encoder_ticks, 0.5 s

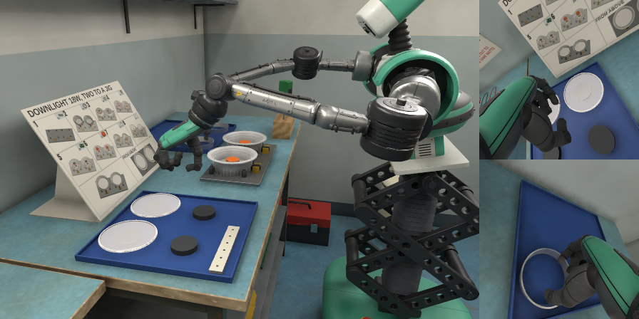R joints 110 1 -114 44 74 -68 80, 733 -46 831, 0 0 -100, 88 -48 0, 34, tips 15 11 125, 15 77 125, 6 44 74, -10 40 65, -21 39 59. L joints 82 78 -60 91 72 -65 24, 591 469 904, -1 0 -100, -98 -18 1, 14, tips 17 -26 106, 18 -68 108, 6 -44 74, -10 -40 66, -21 -39 59. Torso joints 158. Base. Camera 279 1169 1229, 22 -91 -36, -97 -24 0
3294,2054,754,2553,2889,1276,2959,34,15,11,125,15,77,125,6,44,74,-10,40,65,-21,39,59,2985,2935,1368,3083,2866,1304,2316,14,17,-26,106,18,-68,108,6,-44,74,-10,-40,66,-21,-39,59,158,0,0,2048

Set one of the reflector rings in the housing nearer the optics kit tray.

3274,2048,752,2538,2879,1288,2963,38,15,10,125,15,83,126,6,44,75,-9,40,66,-21,39,59,2985,2935,1368,3083,2866,1304,2316,15,17,-26,106,17,-68,108,6,-43,74,-10,-40,65,-21,-39,59,158,0,0,2048
